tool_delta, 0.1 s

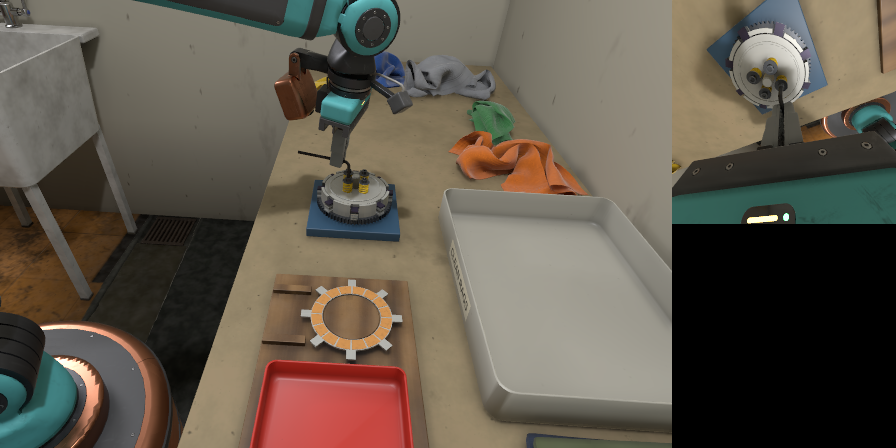R 16 340 628, -10 99 9, -32 5 -94, 4. Camera 460, 2 61 79, 100 -4 0

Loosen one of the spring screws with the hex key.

R500500498500500502496
